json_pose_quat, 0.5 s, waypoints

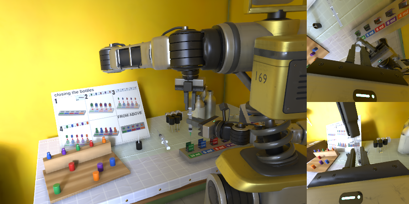R 327 132 915, 80 60 -2, 60 -80 0, 15. L 332 137 972, 0 0 -100, -47 -88 0, 16. Base. Camera -532 367 1293, 94 -9 -31, -11 -99 -4
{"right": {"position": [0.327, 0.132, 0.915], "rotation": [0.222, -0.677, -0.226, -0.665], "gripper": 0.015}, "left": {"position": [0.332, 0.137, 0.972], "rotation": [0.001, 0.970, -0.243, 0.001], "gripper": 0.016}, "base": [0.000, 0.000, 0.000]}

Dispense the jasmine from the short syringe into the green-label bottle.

{"right": {"position": [0.327, 0.132, 0.917], "rotation": [0.222, -0.674, -0.226, -0.668], "gripper": 0.000}, "left": {"position": [0.332, 0.136, 0.962], "rotation": [0.001, 0.970, -0.243, -0.002], "gripper": 0.009}}
